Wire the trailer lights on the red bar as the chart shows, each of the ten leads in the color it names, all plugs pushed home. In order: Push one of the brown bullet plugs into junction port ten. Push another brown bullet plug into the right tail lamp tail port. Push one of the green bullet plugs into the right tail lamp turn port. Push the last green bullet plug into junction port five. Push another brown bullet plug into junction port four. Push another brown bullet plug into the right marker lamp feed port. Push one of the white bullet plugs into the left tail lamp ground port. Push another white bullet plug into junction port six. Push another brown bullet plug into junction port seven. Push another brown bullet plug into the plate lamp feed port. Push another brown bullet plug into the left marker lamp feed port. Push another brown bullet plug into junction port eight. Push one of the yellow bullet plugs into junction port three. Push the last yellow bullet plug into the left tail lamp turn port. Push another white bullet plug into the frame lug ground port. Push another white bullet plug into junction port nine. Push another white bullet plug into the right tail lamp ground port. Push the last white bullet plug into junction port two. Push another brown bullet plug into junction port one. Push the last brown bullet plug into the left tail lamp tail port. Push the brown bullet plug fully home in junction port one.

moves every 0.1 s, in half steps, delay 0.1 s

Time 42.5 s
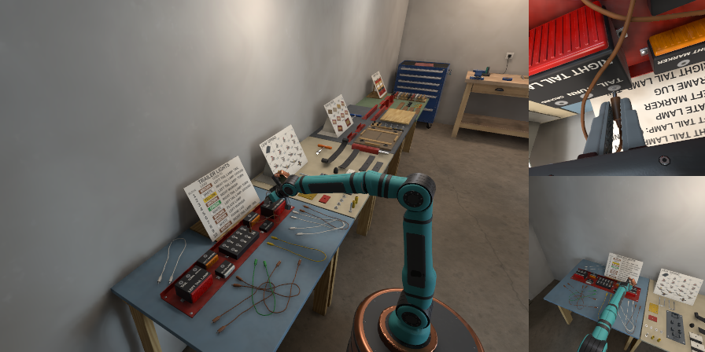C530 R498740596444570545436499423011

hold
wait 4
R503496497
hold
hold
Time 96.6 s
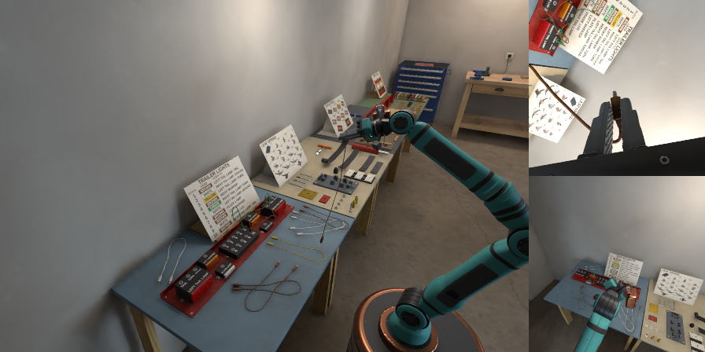C530 R574625540420542542441436451011

R388592506509494488500
R387594504510492488500
R387594504510492486500
R387594504510492486500
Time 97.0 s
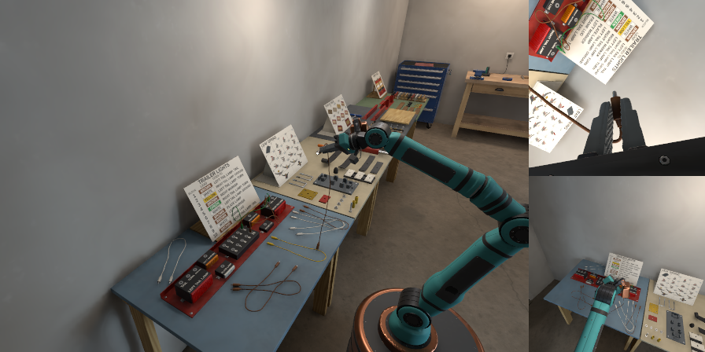C530 R555642541422546542438443446011

R389594503511492483500
R391596502513490483500
R392596499513488483500
R396598498513488483500
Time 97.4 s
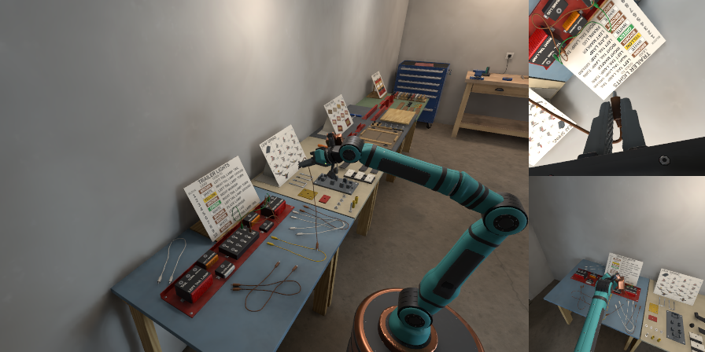C530 R534659542424551541435454439011

R397600495513488483500
R398602492513488481500
R398604490513488481500
R399606489513488481500
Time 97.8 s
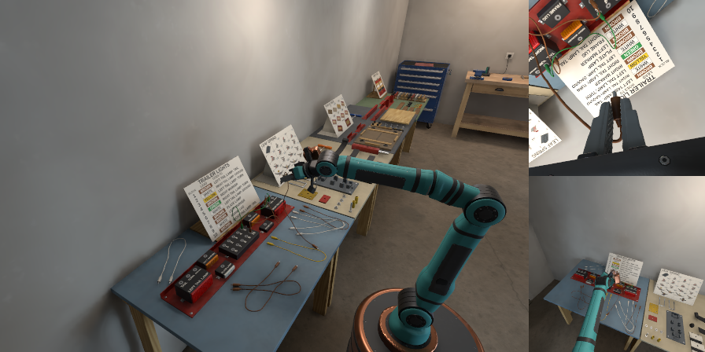C530 R515677541428556541436467431011

R401606488511488482500
R401604488511488482500
R404606489512488484500
R406610490512488484500
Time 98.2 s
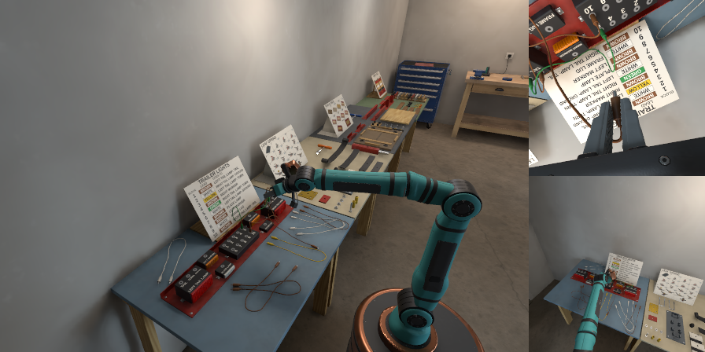C530 R497696539432561540438480425011

R419616490510488484500
R432624493508488485500
R449630500508488487500
R461632510506490487500
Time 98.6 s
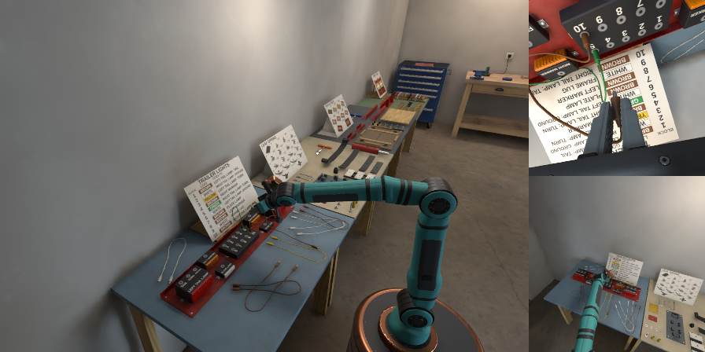C530 R481717538436566539442491419011

R460620521507492489500
R456602528506494492500
R449576533503494495500
R449550531501496497500
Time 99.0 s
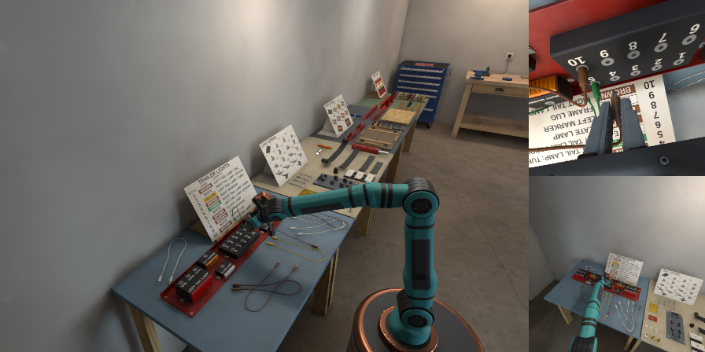C530 R473740541438569538446498416011

R456526526
R467510521
R481500512
hold
